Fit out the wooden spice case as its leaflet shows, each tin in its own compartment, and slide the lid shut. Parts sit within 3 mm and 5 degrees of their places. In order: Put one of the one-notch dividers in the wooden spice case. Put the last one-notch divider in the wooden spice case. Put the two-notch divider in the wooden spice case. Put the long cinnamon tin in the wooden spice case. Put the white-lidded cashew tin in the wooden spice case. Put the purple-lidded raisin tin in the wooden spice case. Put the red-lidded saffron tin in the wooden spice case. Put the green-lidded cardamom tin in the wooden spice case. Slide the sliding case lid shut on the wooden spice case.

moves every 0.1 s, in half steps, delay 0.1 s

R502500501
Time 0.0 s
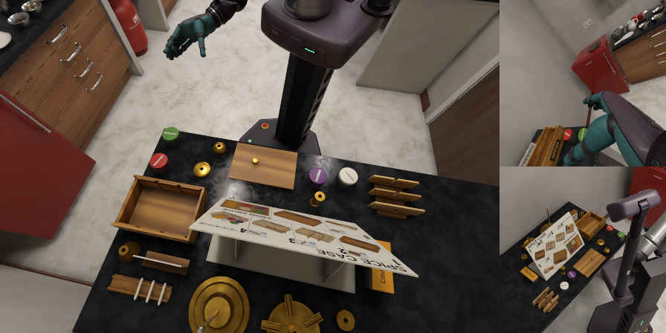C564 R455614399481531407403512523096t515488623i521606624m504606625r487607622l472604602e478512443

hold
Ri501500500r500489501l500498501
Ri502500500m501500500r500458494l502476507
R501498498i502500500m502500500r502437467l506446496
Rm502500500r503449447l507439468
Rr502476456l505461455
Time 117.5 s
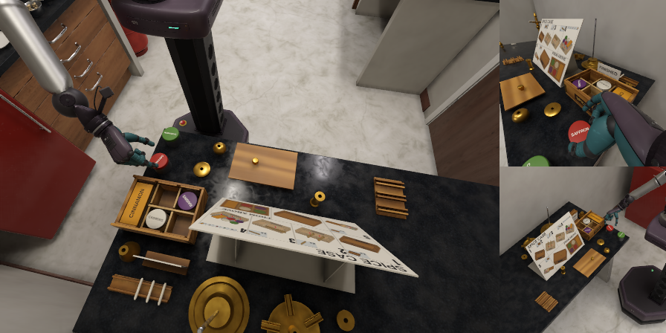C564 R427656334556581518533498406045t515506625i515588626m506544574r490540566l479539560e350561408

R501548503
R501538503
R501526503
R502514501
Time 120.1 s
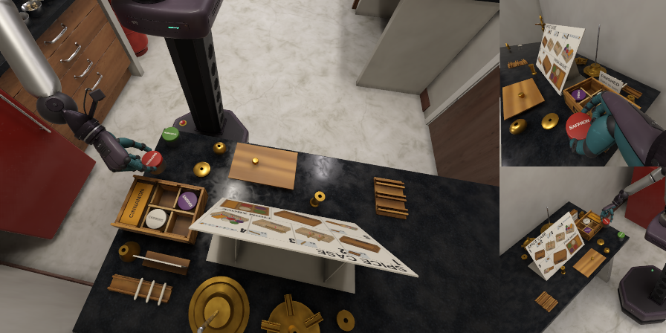C564 R432643321553581524543499410035t515512624i515579626m506544566r490540558l479540553e357552393

R540492399500478500500e557540410
R531500424500482500500m500501498r499501499l500501499e551534430
R517502459498490499500
R507502483
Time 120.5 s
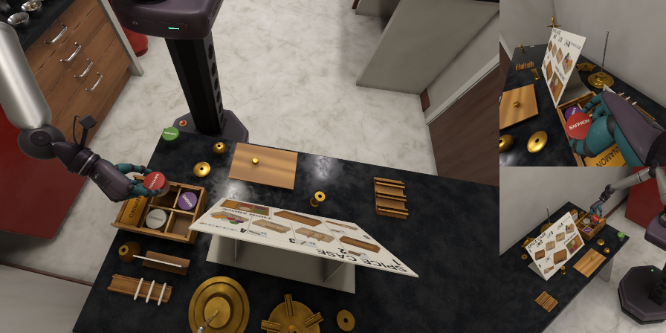C564 R438642304550580532555499416035t515512624i515579626m506544563r490541557l478541551e366558379

Rr500502499
hold
hold
R502508501499500502500
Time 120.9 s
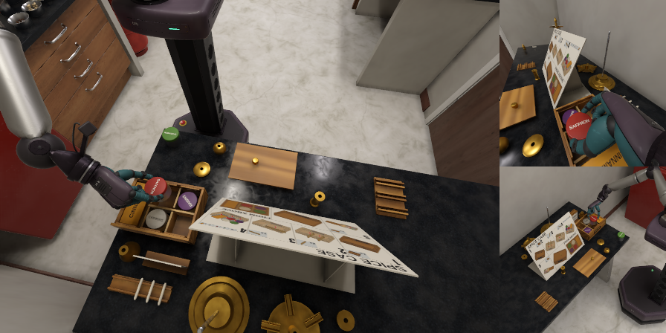C564 R439642303550580532555499417035t515512624i515579626m506545563r490543556l478541551e367558379

R502518501
R501534503
R501544503
R499554502
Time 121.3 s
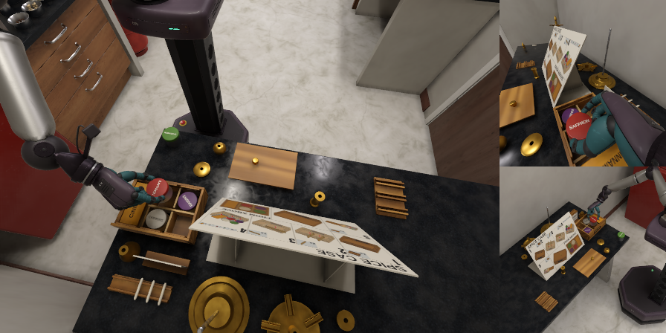C564 R439646303550581532555499417035t515512624i515579626m506545563r490543556l478541551e367562378

R500556500
R500554500
R500546500
R499536502
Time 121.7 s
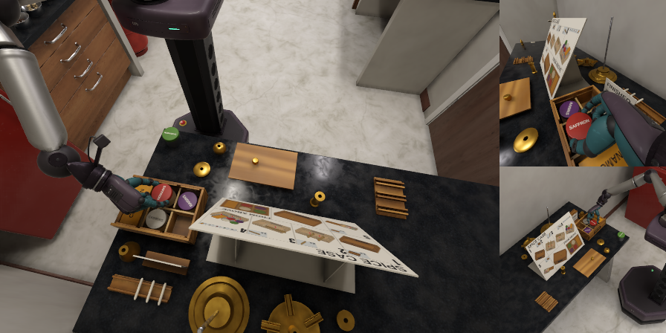C564 R439656302550581532555499417035t515512624i515579626m506545563r490543556l478541551e369569376

R499526502
R499516502
R501512503
hold
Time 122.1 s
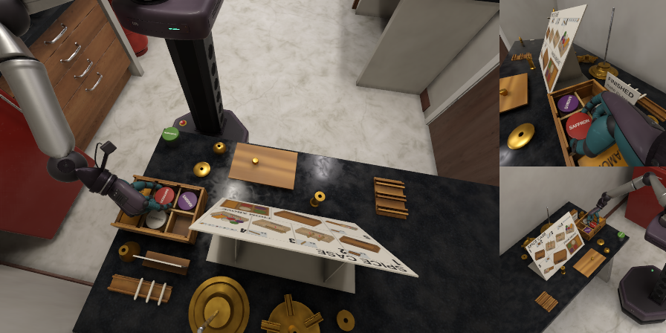C564 R439661302550581532555499417035t515512624i515579626m506545563r490543556l478541551e369572376

hold
hold
Rt501510499i501491499
Rt500503500i500497500
Rt500499500i500501500
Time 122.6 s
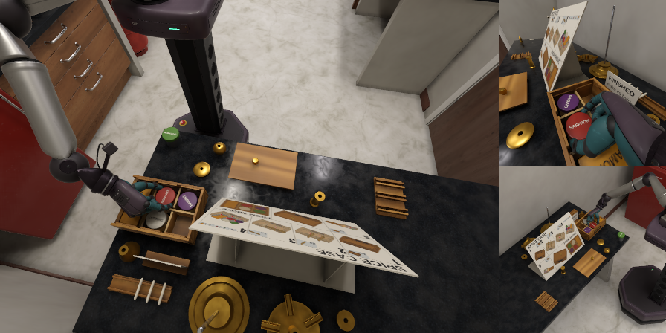C564 R439662303550581532555499417036t515511624i515580626m506545563r490543556l478541551e369573376

Rt500499500i500501500
R499496502
R497492501
R496486500
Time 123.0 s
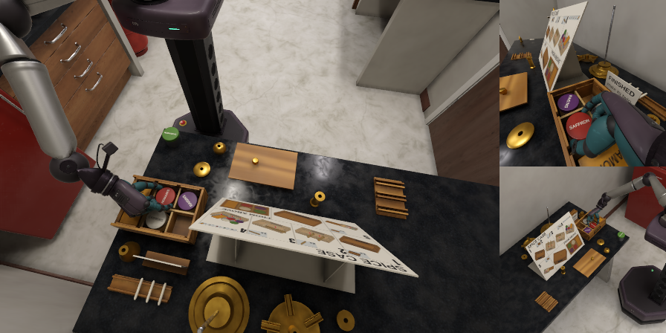C564 R439662303549581532555499417037t514511624i515582626m506545563r490543556l478541551e369572376

R488476496t500499500
R484464492
R486440493t500501500i500501500m500499505r500500503l501498502
R493416496m500499506r500499504l500498505
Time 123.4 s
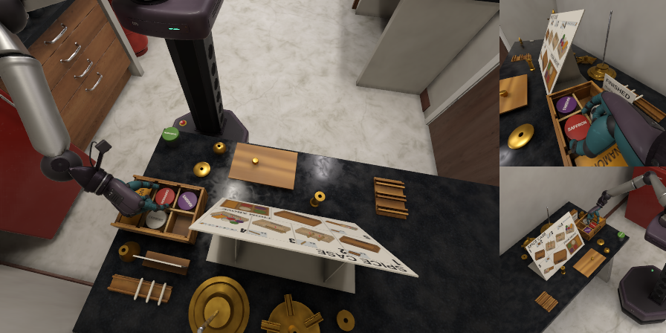C564 R436656301550581531555499417037t515510624i515581626m506544564r490543557l478541552e368568377

R499400502m500500507r500496505l500498505
R501402503m500500506r500498505
R501430503m500500505r500501504
Rr500501503l501500502
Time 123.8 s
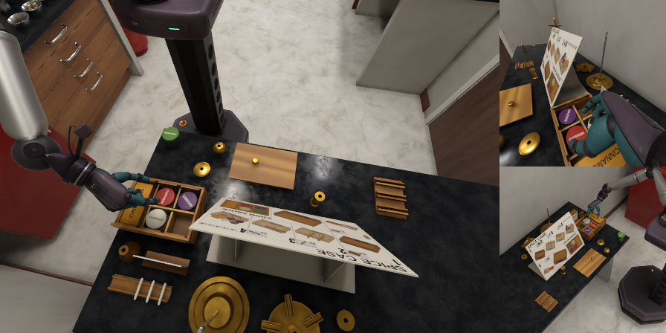C564 R436640301549581531555499417036t515511624i515582626m506544572r490541563l478539556e367556379

Rm500500502r500500502
hold
Rr500499501l500500502
Rr500499501 B499500500
B493504500
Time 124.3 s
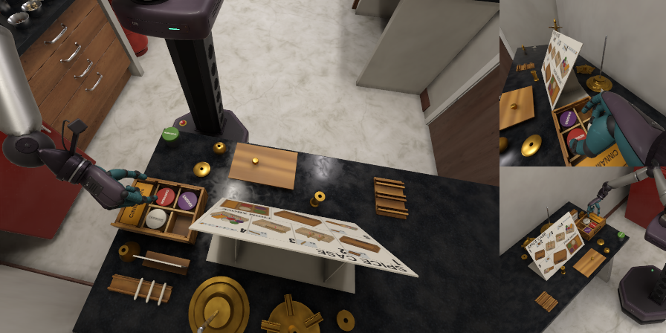C564 R436638301550581532555499417036t515511624i515582626m506544574r490540565l479539559e367555379

B482512499
B469520498
B459526498
B453530498
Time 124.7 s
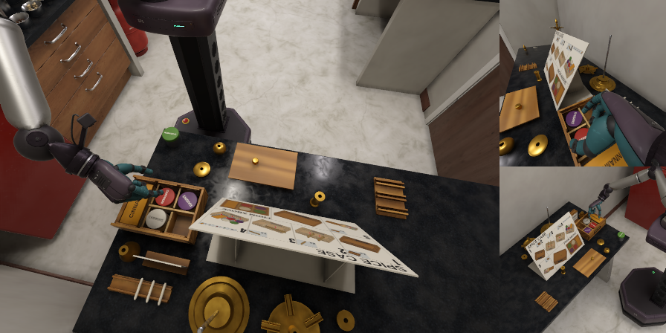C564 R443639309550581532555499416036t515511624i515582626m506544574r490540566l478539560e376555390

B450531498
B451530498
B457527498
R498500499 B466523498
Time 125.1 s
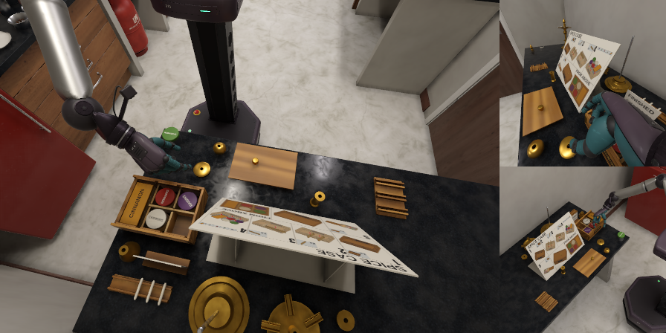C564 R460638328550581531554499416036t515511624i515582626m506544574r490540566l478539560e393555407

B476515499
B489507500
hold
hold
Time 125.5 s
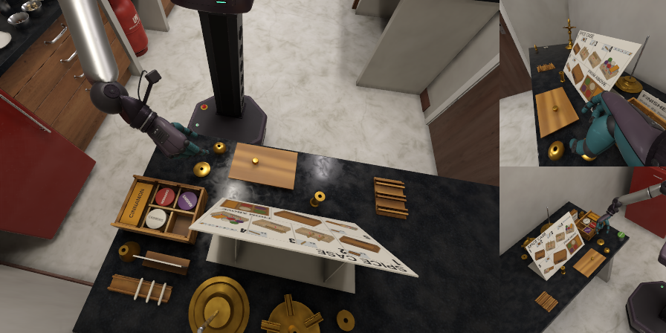C564 R467638335550581531554499416036t515511624i515582626m506544574r490540566l478539560e398556413

hold
hold
hold
hold
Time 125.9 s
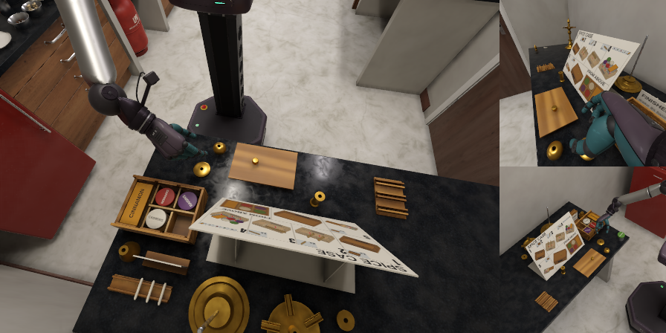C564 R466638334550581531554499416036t515511624i515582626m506544574r490540566l478539560e398555413

hold
R484502517500506500500t500494500i500506500
R464506533500516500500
R435512554500528500500
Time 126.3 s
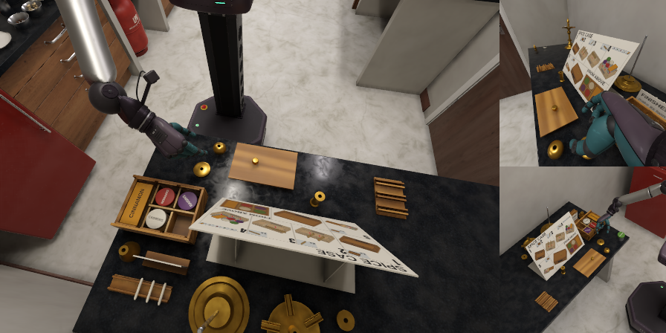C564 R464639336551581529551499414042t515507624i515586626m506544574r490540566l478539560e396555416

R415518570500536500500
R403524580500540500500
R400528585500542500500
R403534585500540500500
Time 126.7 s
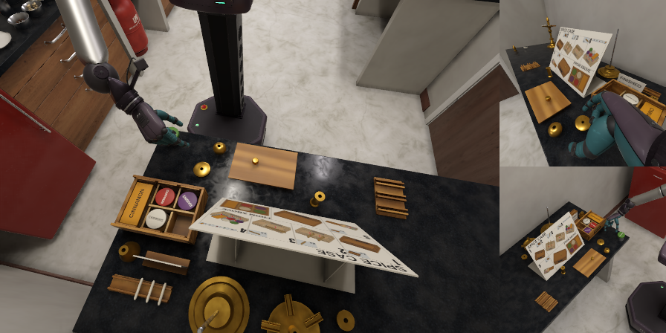C564 R448643349556581516530499404045t515506624i515588626m506544574r490540566l478539560e385553434

R408538580500538500500
R428540564500532500500
R449536545500522500500
R473524524500512500500
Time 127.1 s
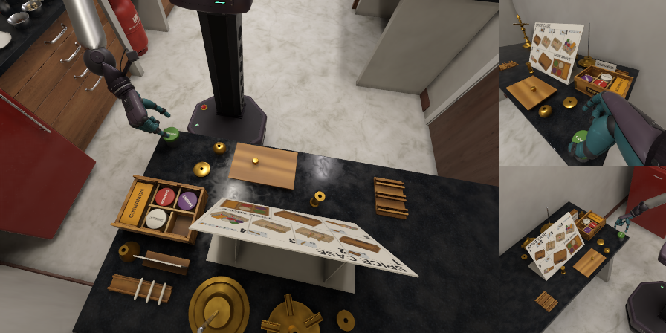C564 R434650360559581504509498400045t515506624i515588626m506544574r490540566l478539560e379556452

hold
hold
R501500503
hold
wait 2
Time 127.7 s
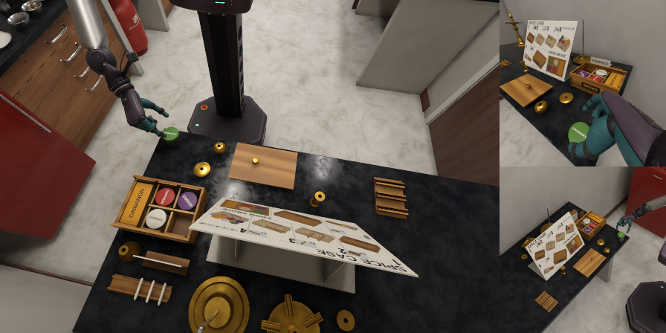C564 R432652362559581503507499400045t515506624i515588626m506544574r490540566l478539560e378557454

R502504501
R502514501
R502528501
R504538502
R504546502
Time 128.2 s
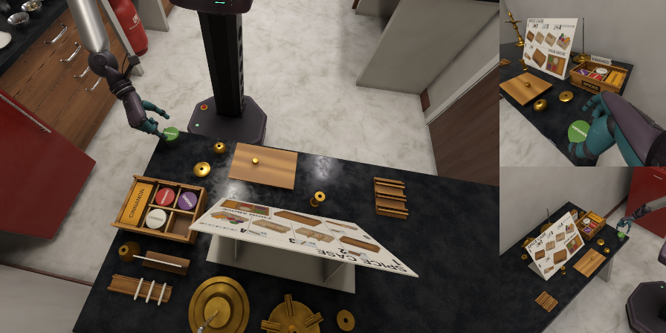C564 R433656362559581503507499400045t515506624i515588626m506544574r490540566l478539560e378561453

R502546501
R502538501
R502526501
R502514501
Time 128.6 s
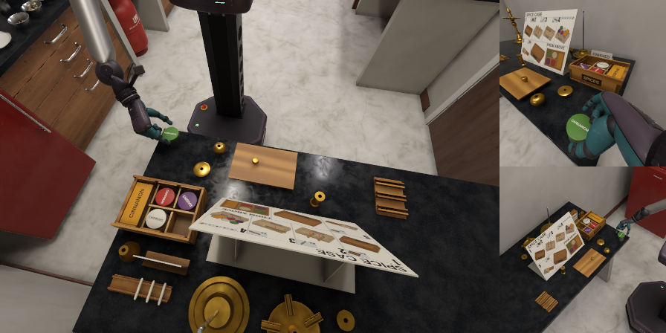C564 R433663361559581503507499400045t515506624i515588626m506544574r490540566l478539560e378567452

hold
hold
hold
Rt500506500i500496500
hold
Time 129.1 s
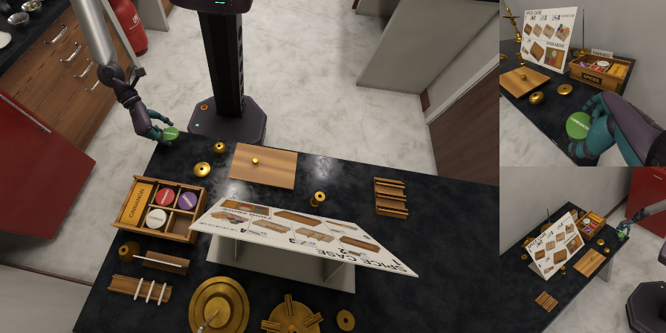C564 R433664361559581503507499400044t515506624i515587626m506544574r490540566l478539560e378568452

Ri500496500
Rt500504500i500495500
Rt500504500
Rt500499500i500495500
Rt501502500i501497500
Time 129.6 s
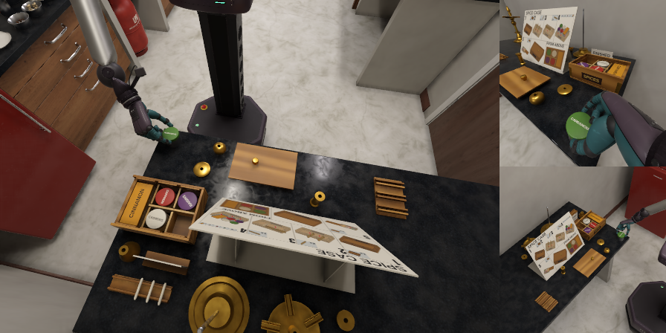C564 R433664361559581503507499400036t514511624i515582626m506544574r490540566l478539560e378568452

Rt501507500i501493500m500500498r500501498l500501498
Rt501513499i501490499m500500497r500500497l501500497
Rm500500497l501501497
R502496501t501513499i501488499m500500497r500500497l501501497
R502478501m500500497r500500497
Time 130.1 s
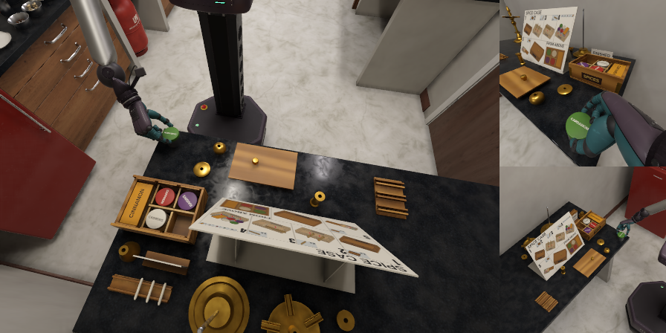C564 R433664361559581503507499400034t515513624i515581626m506544571r490540563l479539557e378568452

R503456499499502502500m500500497l500500498
R507428483499508502500m500500497r500500497l500500498
R512412464500516500500
R520416436498526499500m500500497r500501497l500501498
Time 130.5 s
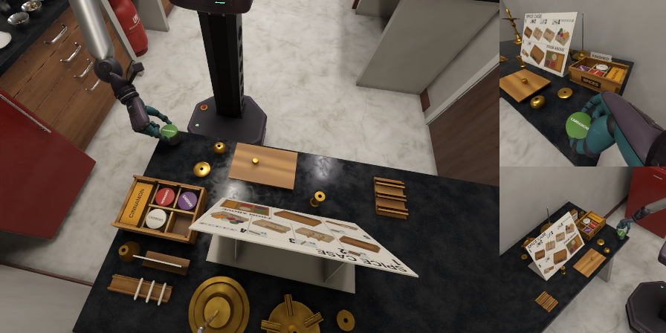C564 R433656360558581501504498400034t515513625i515580626m506544567r490540559l479540554e379559451

R526432417498534499500
R529452402500540500500m500500497l500501498
R531464399500542500500m500501498r499501499
R532472397500544500500
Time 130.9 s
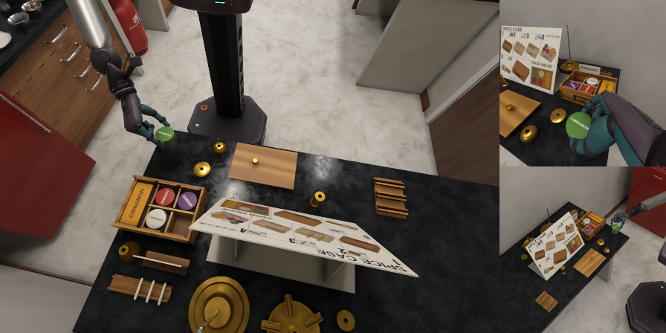C564 R437644344558581489484498401034t515513625i515580626m506544564r490541557l478541552e384549439

R532478397498544499500
R531482394497544501500m500501499r500501499
R530486396499544502500
R530488396499544502500
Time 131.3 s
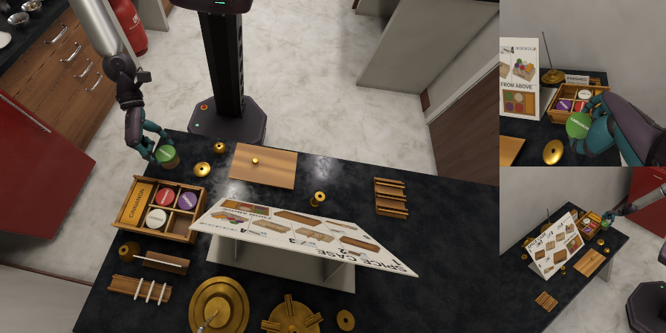C564 R442641324553581474458498409035t515513625i515580626m506545563r490542556l478541551e395543420

R530490396500544500500
R533494395500544500500e607490401
R533496395499544502500
R532500397499544502500
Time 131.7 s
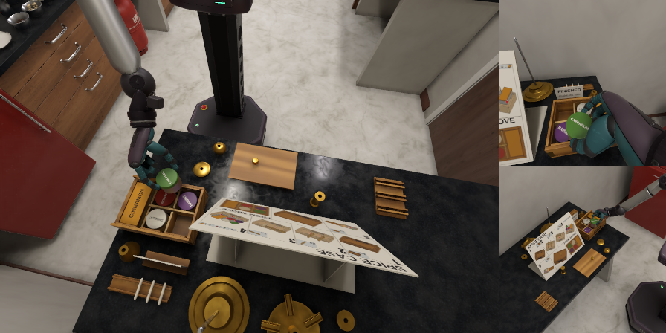C564 R447640304545581461435499424035t515513625i515580626m506546562r490542556l478541551e413540403

R530504400499542502500
R526508417499534502500
R519510438500526500500
R509510466500516500500
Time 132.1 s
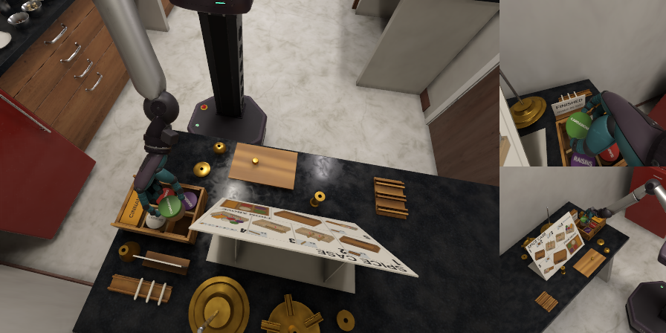C564 R452641287534581451419498441035t515513625i515580626m506546562r490542556l478541551e430544391

hold
R498500499
hold
hold
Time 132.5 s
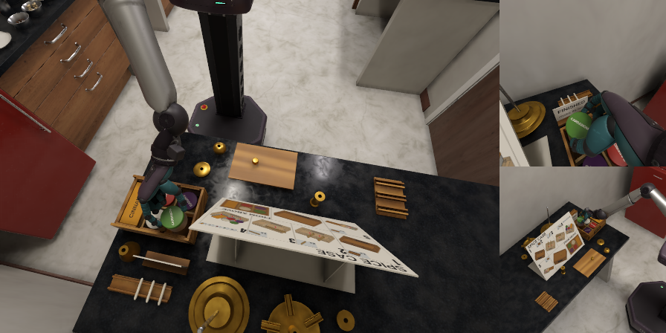C564 R453642284531581450416498445035t515513625i515580626m506546562r490542556l478541551e432546390

hold
hold
hold
R496498503
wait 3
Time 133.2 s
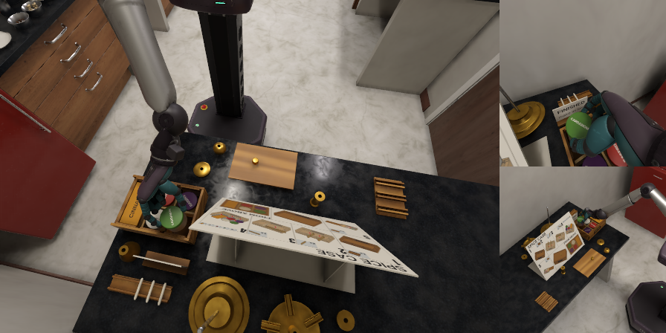C564 R452642284531581450416498445035t515513625i515580626m506546562r490542556l478541551e432546390

R498508504
R498520504
R498536504
R499546502
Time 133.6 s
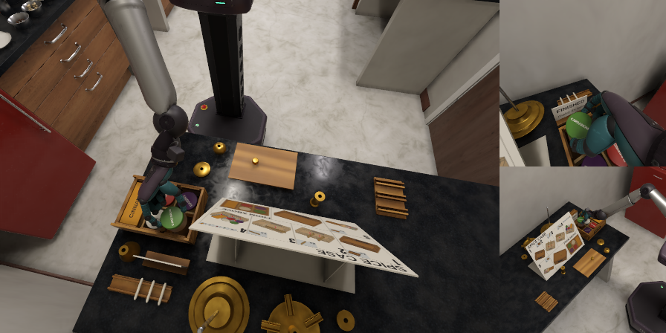C564 R452645284531581450416498445035t515513625i515580626m506546562r490542556l478541551e432548389

R498554504
R498554504
R498552504
R499546502
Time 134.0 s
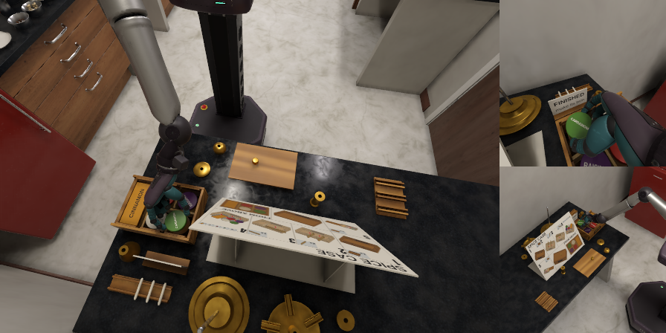C564 R452655284531581450416498445035t515513625i515580626m506546562r490542556l478541551e433556388

R501536503
R501524503
R501514503
R500510500e501518498
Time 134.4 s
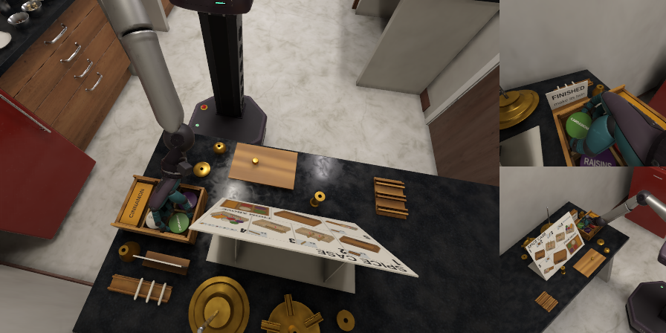C564 R452661284531581450416498445035t515513625i515580626m506546562r490542556l478541551e434561387

Re501514498
hold
hold
hold
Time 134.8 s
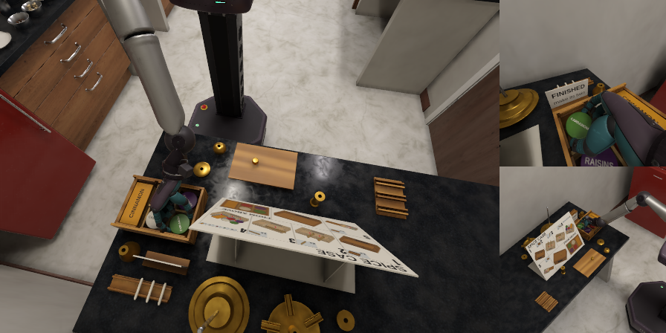C564 R452662284531581450416498445035t515513625i515580626m506546562r490542556l478541551e434562387

hold
Rt501509499i500491499r500501500
Rt500503500i500497500r500501500
Rt500499500i500501500r500499500
Rr500499500
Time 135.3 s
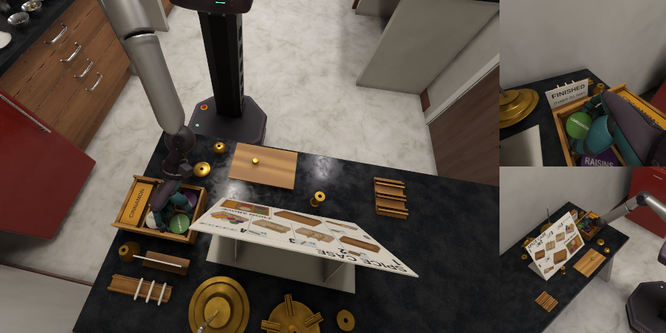C564 R452662284531581450416498445036t515512625i515581626m506546562r490543556l478541551e434562387

R498496504
R498492504
R496484507
R493474514
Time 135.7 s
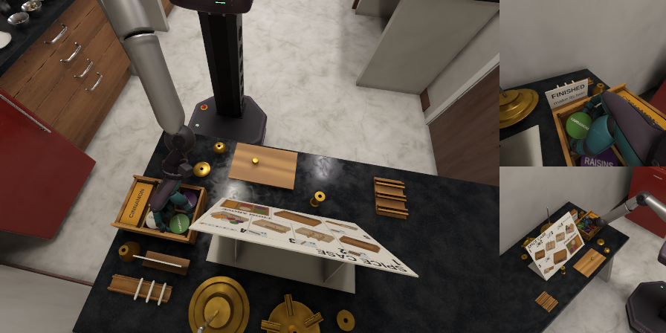C564 R452661284531581450416498445037t515512625i515582626m506546562r490542556l478541551e434561387

R489464521
R491458518m500499505r500498502l501498502
R495452509m500498507r500499506l500498505
R498464504m500498507l500498505
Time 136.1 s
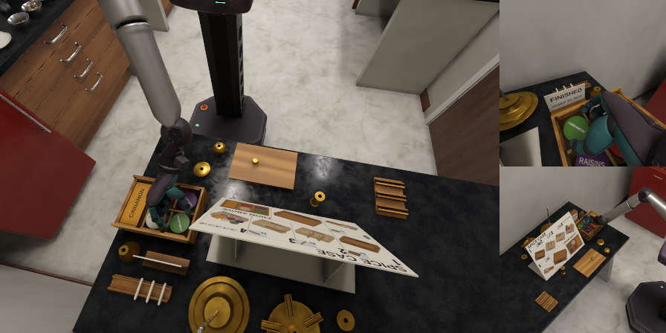C564 R451655286531581450416498445037t515511625i515582626m506545565r490541557l479540552e431554389

Rm500499506r500500504
Rm500500505r500500502l501500502
Rr500500502l501500502
Rr500500502
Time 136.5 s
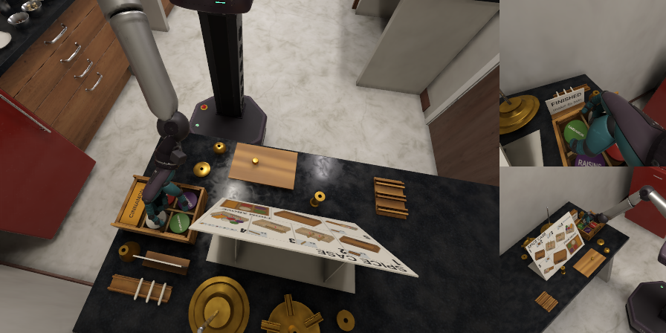C564 R451652286531581450416498445036t515512625i515582626m506543573r490540563l479539557e431552389

R502496505t500506500i500494500m500500501r500500503l500500502
R512488515500504500500t500502500i500498500
R530478529502512501500t500507499i500494499m500500499r499500500l500501500
R557474551502522501500t500504500i500494500m500501500r500500501l500500501e522472498
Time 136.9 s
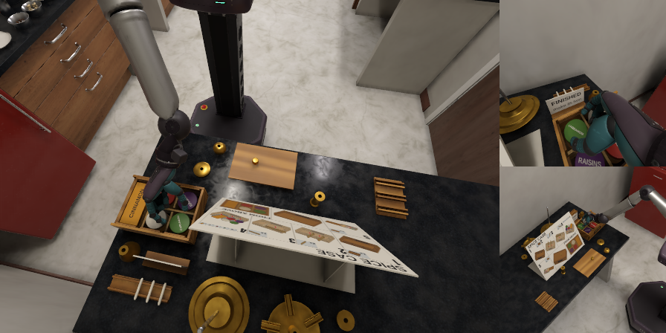C564 R453650288530581449415498447030t515515624i515578626m506543574r490540566l479539559e431550389

R579474569502530501500t500504500i500495500m500500501e535472494
R592482583502534501500t500503500i500496500m500500501r500500501e552478487
R596486587502536501500t500501500i500499500e566484483
R598494588504538502500t500504499i500495499m500500499r500500499l501500499e571498481
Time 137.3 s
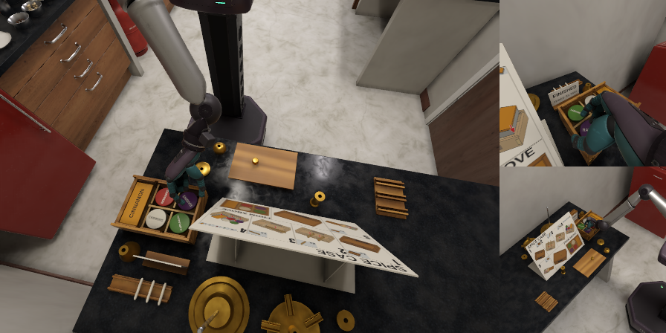C564 R467647301519581445406498465023t515520624i515572625m506544575r490540566l478539560e439545388

R598498588504540500500t500502500i500499500m500500499l501500500e576508481
R600502589504540500500t500503500i500496500l500500499
R599504591503538499500t500501500i500501500m500500501l500500501
R600508589503538499500t500503500i500496500m500500501l500501500
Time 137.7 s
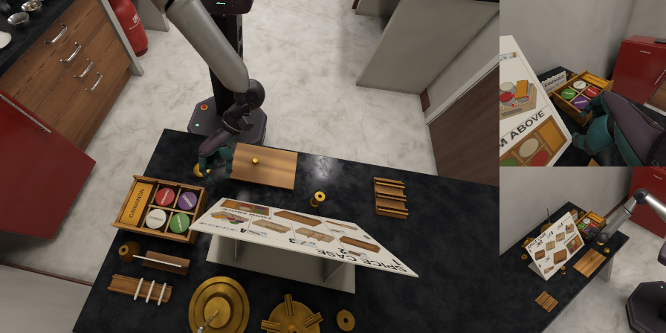C564 R485647316506582444401499488019t515523624i516570625m506543574r490540566l479539559e453547384

R598514588503538499500t500499500i500502500r500500501l500500501
R595522586504538500500t500499500
R588530581503536499500
R570534564502528501500i499501500
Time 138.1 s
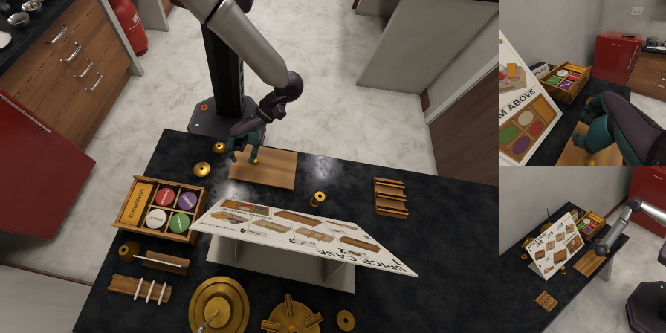C564 R501650331493583445401499511020t515522624i516571625m506543574r490540566l478539560e469554382

R550536547502520501500
R524524527
hold
hold
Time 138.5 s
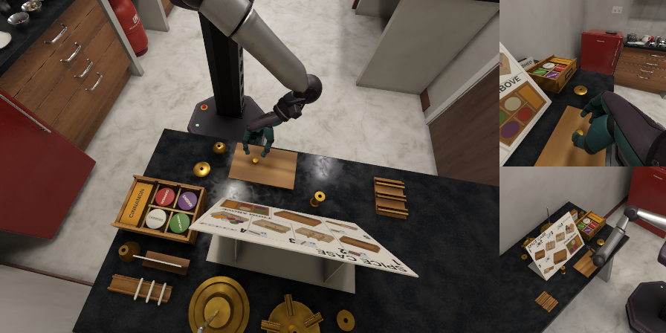C564 R508655337488584447402499520020t515522624i515572625m506543574r490540566l478539560e476560383

R499498502
hold
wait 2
R499510502499502497500
R499522502
